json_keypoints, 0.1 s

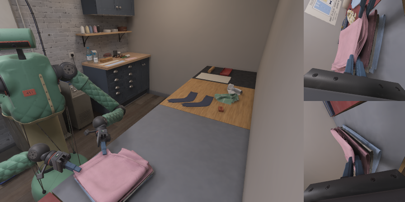R 774 -65 70, 82 45 -35, -39 0 -92, 7. L 774 80 69, 82 -45 -35, -39 -1 -92, 7. Base. Camera 1391 -231 709, -59 67 -45, 75 66 0
{"right": {"points": [675.1, -118.8, 111.5, 779.0, -64.6, 82.5, 768.6, -64.6, 57.6]}, "left": {"points": [675.1, 134.6, 110.8, 768.3, 80.2, 56.7, 779.0, 80.4, 81.5]}, "base": [0.0, 0.0, 0.000]}

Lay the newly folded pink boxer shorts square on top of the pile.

{"right": {"points": [675.5, -118.8, 111.3, 779.4, -64.6, 82.4, 769.0, -64.7, 57.3]}, "left": {"points": [675.4, 134.7, 110.7, 768.9, 80.4, 57.0, 779.3, 80.5, 81.8]}}
